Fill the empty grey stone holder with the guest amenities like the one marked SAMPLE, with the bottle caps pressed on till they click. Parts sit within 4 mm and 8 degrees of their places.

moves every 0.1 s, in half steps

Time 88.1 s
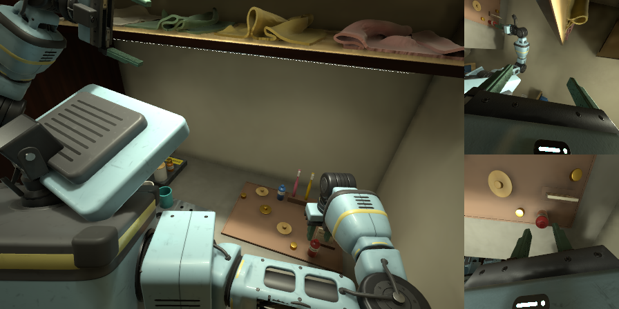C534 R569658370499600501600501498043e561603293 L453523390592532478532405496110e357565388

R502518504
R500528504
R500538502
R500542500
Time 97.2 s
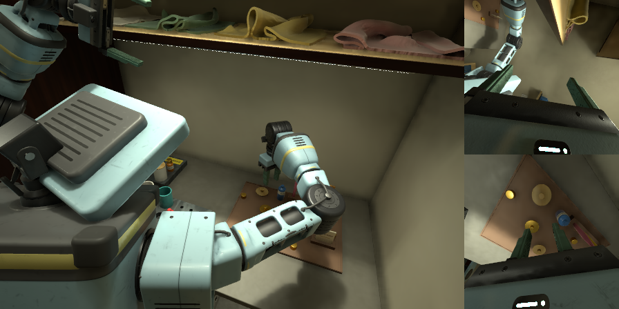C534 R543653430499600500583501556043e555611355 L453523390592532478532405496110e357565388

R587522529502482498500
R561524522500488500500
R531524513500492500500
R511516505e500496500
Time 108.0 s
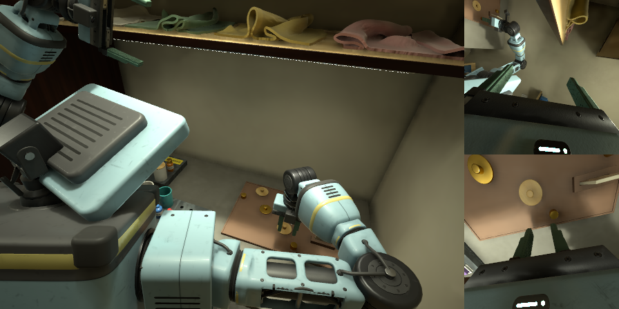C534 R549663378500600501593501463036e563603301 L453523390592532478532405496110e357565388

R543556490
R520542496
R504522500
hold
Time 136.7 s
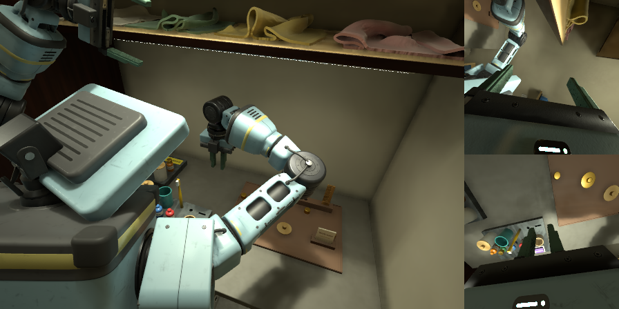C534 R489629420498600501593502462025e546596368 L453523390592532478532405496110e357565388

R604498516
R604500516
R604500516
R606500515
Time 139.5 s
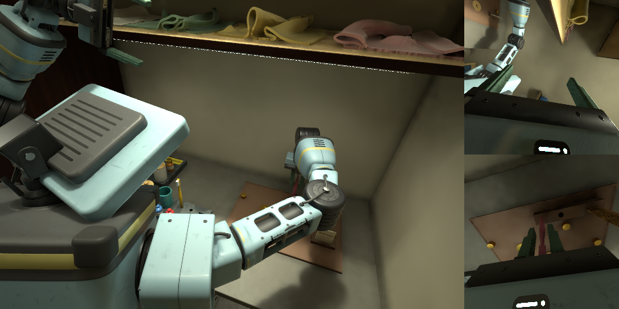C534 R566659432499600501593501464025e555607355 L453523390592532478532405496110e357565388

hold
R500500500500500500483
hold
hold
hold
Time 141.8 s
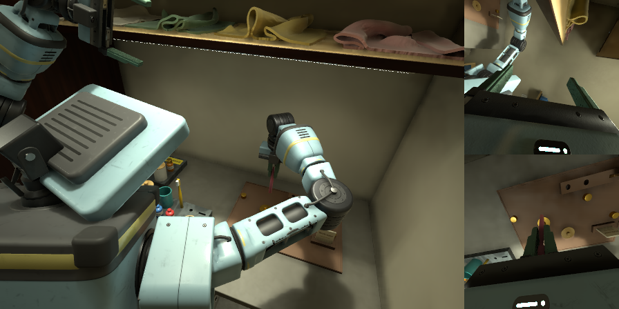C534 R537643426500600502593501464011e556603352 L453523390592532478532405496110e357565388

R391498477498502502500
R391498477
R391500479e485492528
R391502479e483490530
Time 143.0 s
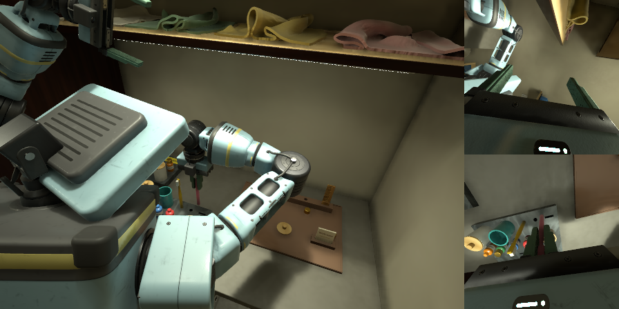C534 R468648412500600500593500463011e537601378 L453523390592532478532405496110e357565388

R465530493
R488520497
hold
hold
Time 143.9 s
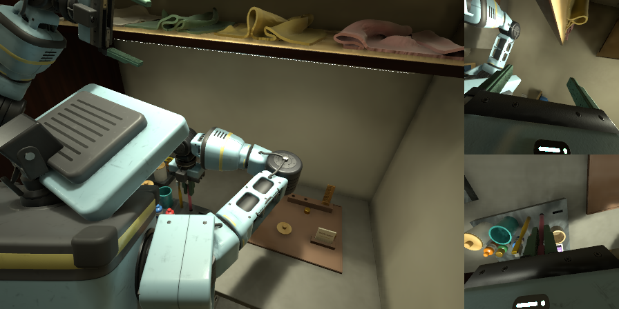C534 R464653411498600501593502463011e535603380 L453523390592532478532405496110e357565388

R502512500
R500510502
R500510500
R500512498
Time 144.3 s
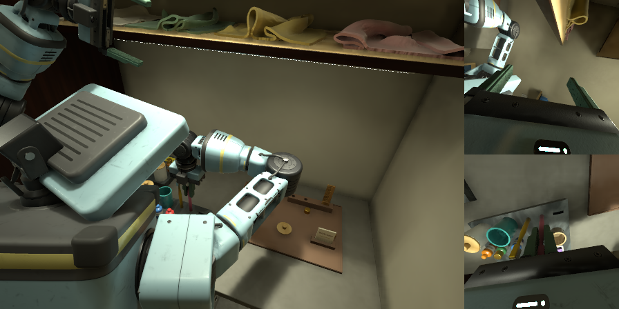C534 R464655411498600501593502463011e535604380 L453523390592532478532405496110e357565388

R500512498
R500512500
R500510500
R500510500
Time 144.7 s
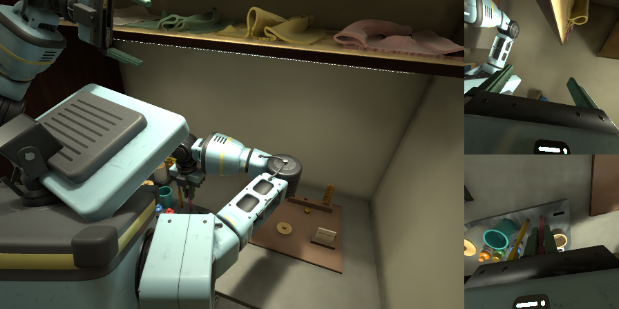C534 R464657411498600501593502463011e535606380 L453523390592532478532405496110e357565388

R500508500
hold
hold
hold
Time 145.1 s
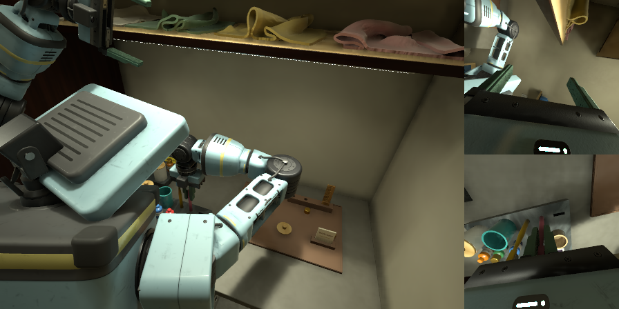C534 R464658411499600501593502463011e535606380 L453523390592532478532405496110e357565388

hold
hold
R500500500500500500511
hold
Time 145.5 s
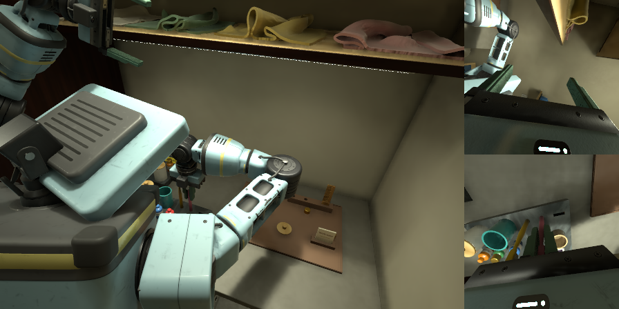C534 R464658411498600501593502463012e535606380 L453523390592532478532405496110e357565388

hold
hold
R500496500
R500482500
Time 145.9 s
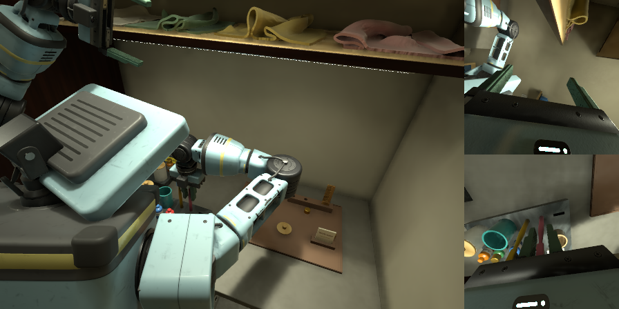C534 R464658411498600501593502463022e535606380 L453523390592532478532405496110e357565388

R500464500
R500448500
R500436500e494464501
R500422502
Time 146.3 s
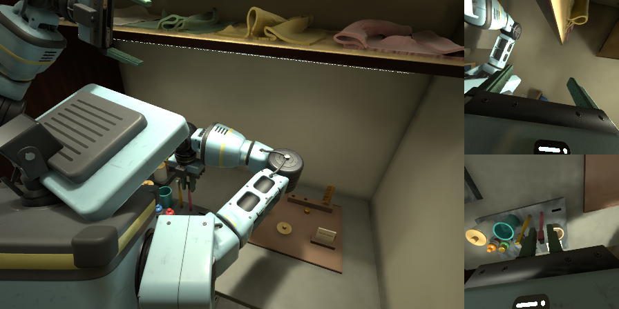C534 R464646411498600502593502463022e535601380 L453523390592532478532405496110e357565388

R511422505500494500500
R540438518500474498500
R566460532500456498514
R574478535498446500500
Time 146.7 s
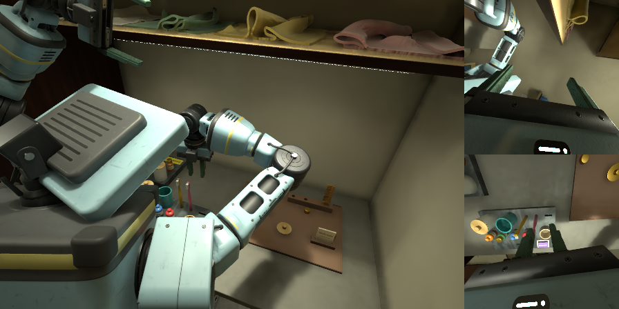C534 R473634415499600501599502485036e537596377 L453523390592532478532405496110e357565388

R570492533498442498500
R561498530500440498500
R557498528502440498500e520504480
R555498527502440500500e516502482
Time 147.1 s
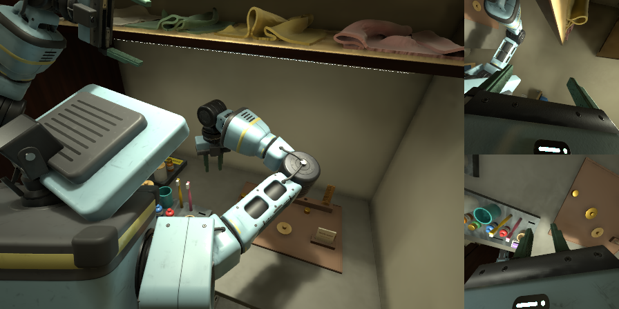C534 R487633422499600501596501528036e542598372 L453523390592532478532405496110e357565388

R555500527500438500500e515506484
R557506526500438498500e513508487
R557514526500440498500e511510489
R559522528500440498500e511514489
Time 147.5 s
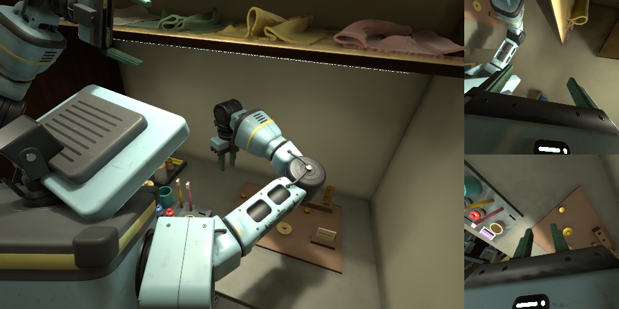C534 R499635428499600501574500567036e545600369 L453523390592532478532405496110e357565388

R561534530500440498500e511518489
R561558530500444500500e511522489
R557578526500454500500e511528489
R546592521500468500500e511530487
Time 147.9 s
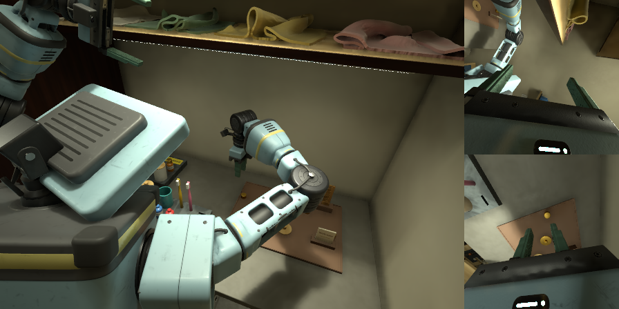C534 R511648434499600501545500590036e548605367 L453523390592532478532405496110e357565388

R531600513500478498500
R519600508502488500500
R511592505502494500500
R506568501
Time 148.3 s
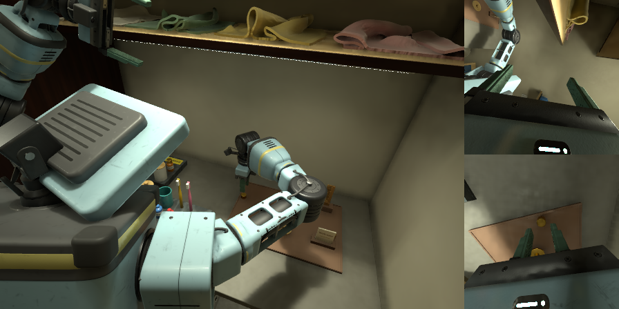C534 R515669435499600501537500593036e549612365 L453523390592532478532405496110e357565388

R500542500
R498518500500500500500
hold
R500500500
hold
R500502500
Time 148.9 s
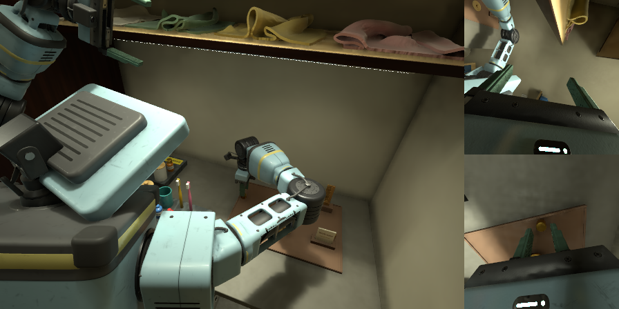C534 R515672435499600501537499593036e548614365 L453523390592532478532405496110e357565388

R500510498500500502500
R502518498500500504500
R502524498
R500524500
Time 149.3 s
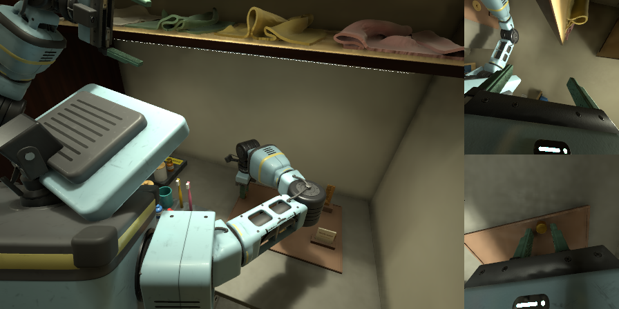C534 R516676435498600501537500593036e549616365 L453523390592532478532405496110e357565388

R498522500
R498516500
hold
hold
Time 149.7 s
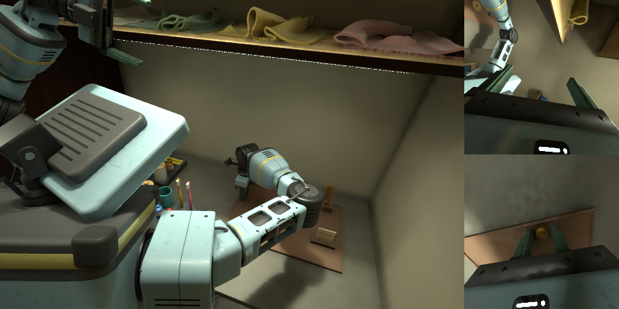C534 R515679435498600501537500593036e549617365 L453523390592532478532405496110e357565388

R500500500500500500472
hold
hold
hold
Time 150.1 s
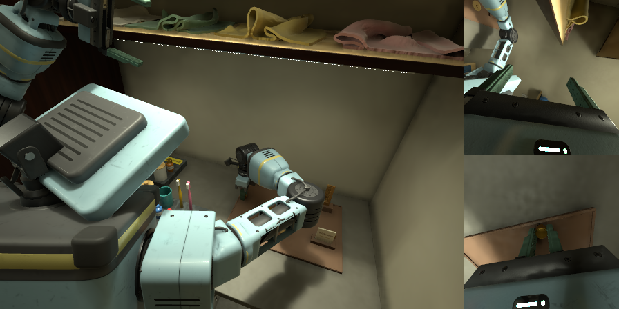C534 R515679435498600501537500593022e549617365 L453523390592532478532405496110e357565388

hold
hold
R500488500
R500474502
R494452503e499476506
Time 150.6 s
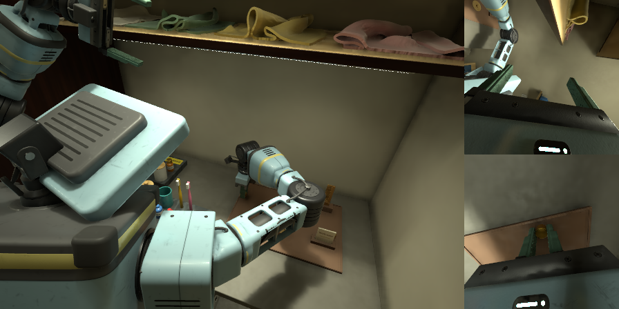C534 R515675435498600501537500593022e549616365 L453523390592532478532405496110e357565388

R484434504500504500500
R458422504500510500500
R432424507500514500500
R412434509500522498500
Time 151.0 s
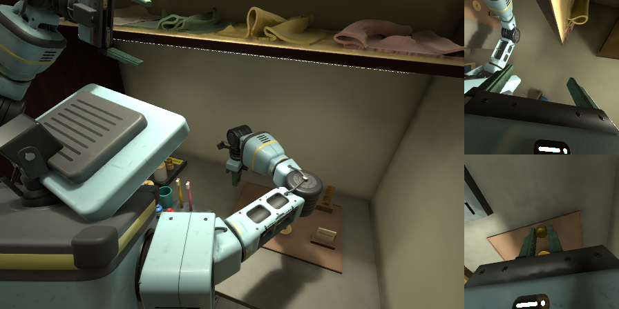C534 R505659436498600501545500590022e546610369 L453523390592532478532405496110e357565388

R400450508498528498500
R396466504500534500500e453482549
R398478500500538500500e452484545
R401486496500538500500e454488541
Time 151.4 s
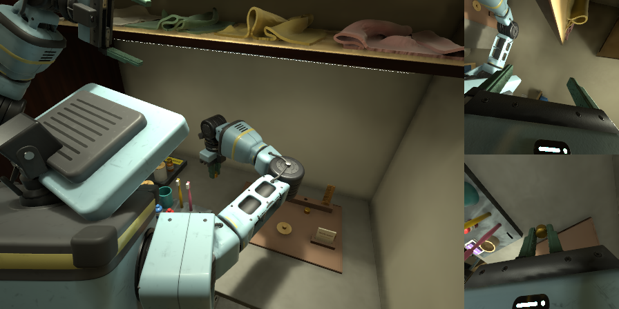C534 R482653437499600501566500575022e536607379 L453523390592532478532405496110e357565388

R405490492500538500500
R408492489500540500500
R412496487500540500500
R414500485500540500500
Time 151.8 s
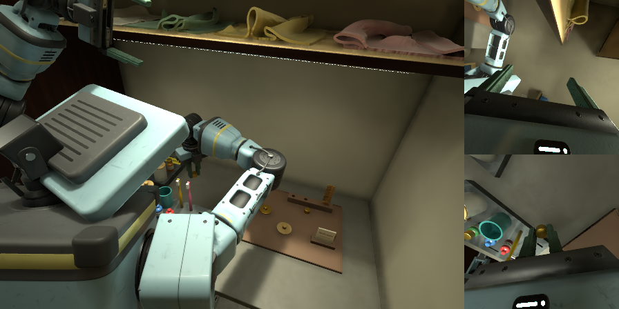C534 R463651434499600501585500553022e526606387 L453523390592532478532405496110e357565388

R416500480500538502500e452494527
R415500476500538502500
R413500475500540500500
R411502471500540500500
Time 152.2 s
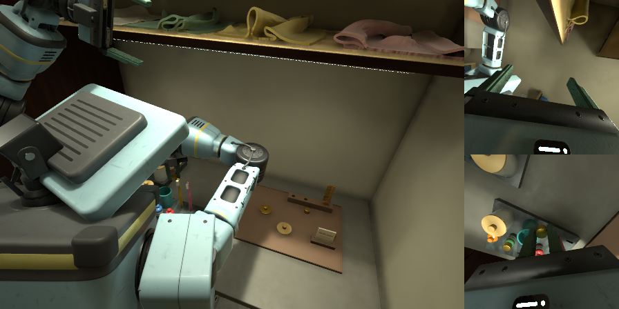C534 R444651429499600500596500526022e514605393 L453523390592532478532405496110e357565388

R408502465500538502500
R403504457498538502500e436496521
R401508454498536500500
R405516451500532500500
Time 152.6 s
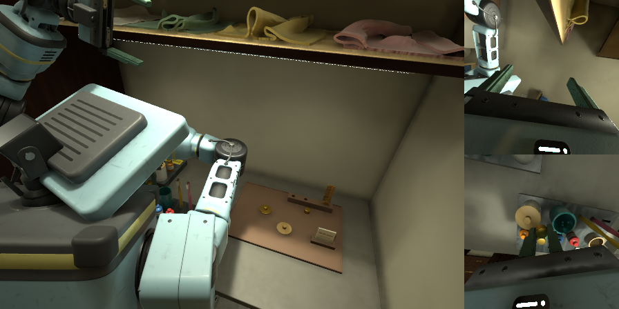C534 R423653420499600499600501500022e499605398 L453523390592532478532405496110e357565388

R413524453500526502500
R440530464500518502500
R468530479
R487520493500504500500
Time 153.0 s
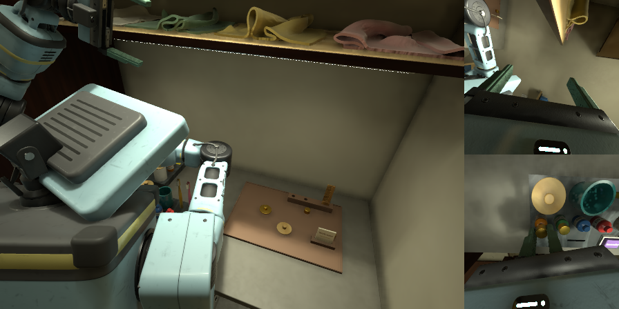C534 R412658413499600500599501489022e489608400 L453523390592532478532405496110e357565388

hold
R500500500500500500500
R502500500
hold
R502504500
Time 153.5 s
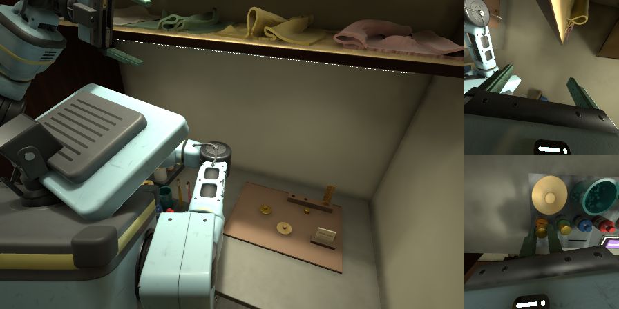C534 R412659413499600499599501488022e488609400 L453523390592532478532405496110e357565388

R500508498
R500514498
R500520500
R500522500e502504500
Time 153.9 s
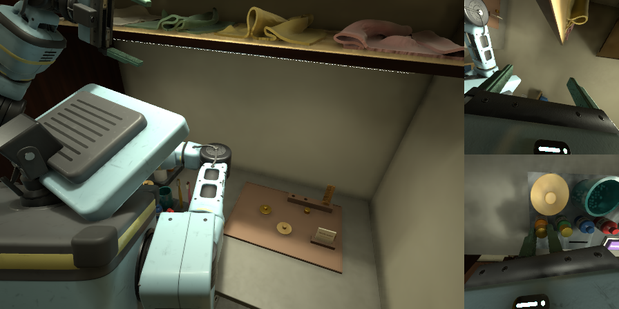C534 R412662413499600499599501488022e488610400 L453523390592532478532405496110e357565388

R500520500
R500520500
R500524500
R500526500
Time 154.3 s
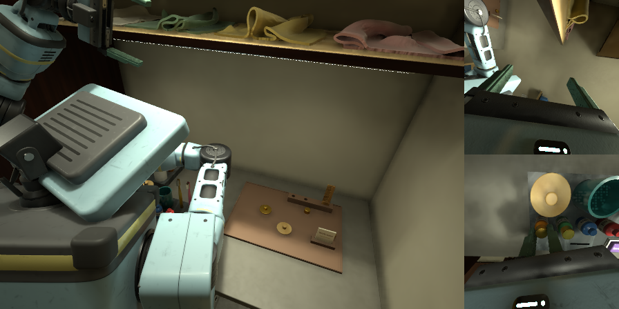C534 R412663413499600500599501488022e488610400 L453523390592532478532405496110e357565388

hold
hold
hold
R502510500
R502502500498498500510
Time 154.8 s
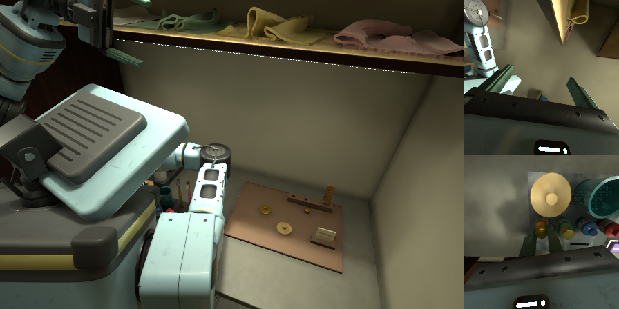C534 R412663413499600500599501488022e488610400 L453523390592532478532405496110e357565388

R500500500498498500507
R500498500500500500500
hold
R500496500
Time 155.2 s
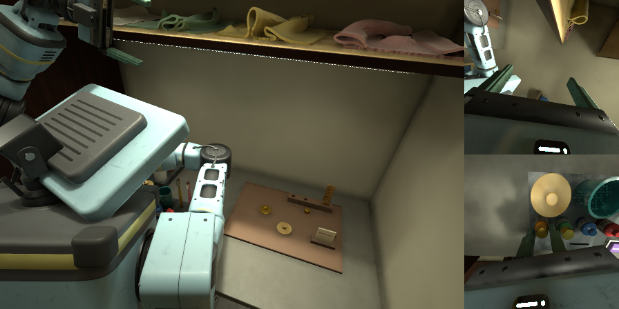C534 R412663413498600500599502489029e489610400 L453523390592532478532405496110e357565388

R500482500
R506464497
R531456487500502500500
R560460474500504500507
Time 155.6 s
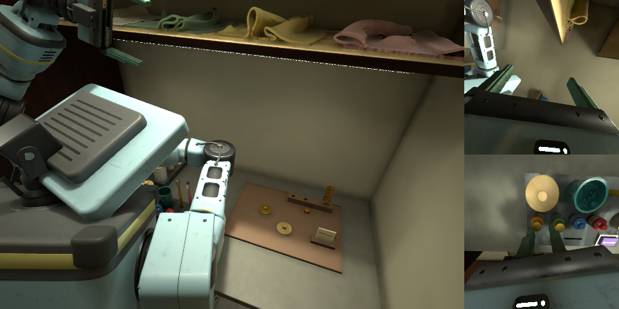C534 R416656411498600500599502488029e491607399 L453523390592532478532405496110e357565388

R587470465500506500500
R601480462498508500500e600488474
R607488461498510500500e605490465
R607492463498510500500
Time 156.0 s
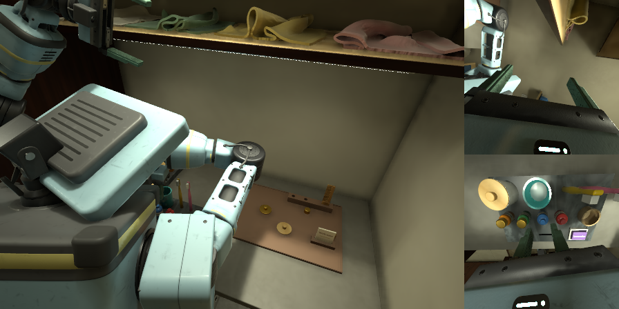C534 R438652403498600500598502482036e512605394 L453523390592532478532405496110e357565388

R609496467498510498500
R612496471500512498500
R612498475500512500500
R612498479498514500500
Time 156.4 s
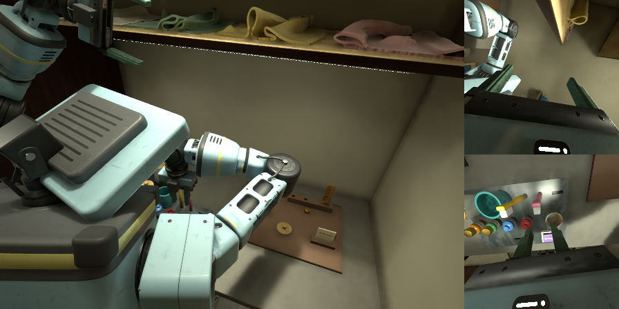C534 R462651397498600501596502474036e534606381 L453523390592532478532405496110e357565388

R613500483498514498500e588502413
R611500487498514498500e583500405
R612500491500514500500e570500400
R612500495500516500500e560500399
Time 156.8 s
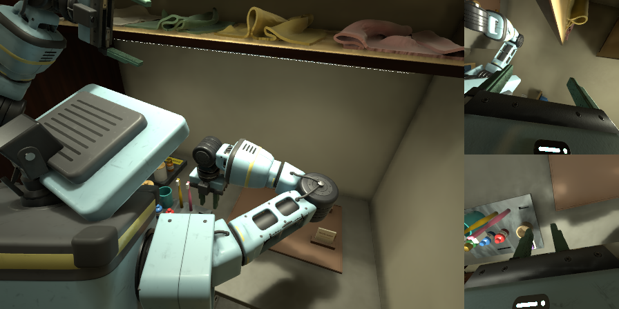C534 R486651395498600501593502463036e552606360 L453523390592532478532405496110e357565388

R614500499500516498500
R613502503500514498500
R613500509500514500500
R614500511500516500500
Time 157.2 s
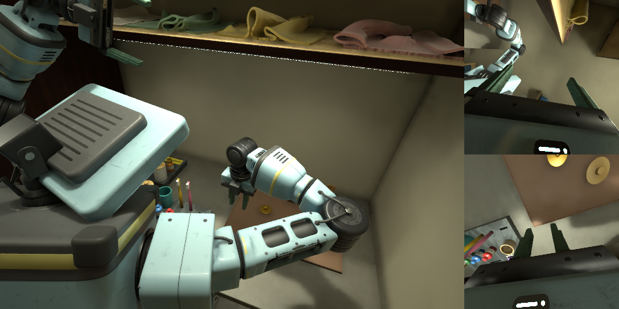C534 R511651396498600501588502453036e561607340 L453523390592532478532405496110e357565388

R612500515500516498500
R610502519500514498500
R609504525500512498500
R609506529500512498500
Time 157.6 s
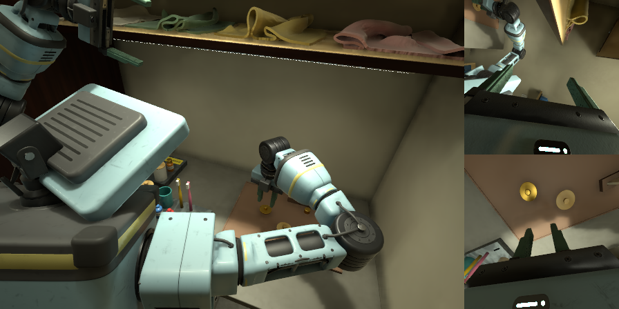C534 R535651400499600500583501444036e563607330 L453523390592532478532405496110e357565388

R610508531500512498500
R608510533502512500500
R606516538502512500500
R603522542500510498500
